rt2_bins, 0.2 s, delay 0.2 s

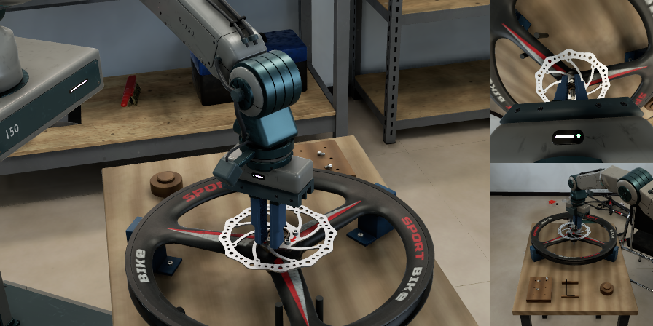R 719 -203 109, -1 0 -100, -100 7 1, 12. Camera 1099 -1018 745, -39 77 -50, 90 42 -5

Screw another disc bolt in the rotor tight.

0 128 128 128 128 128 97 237
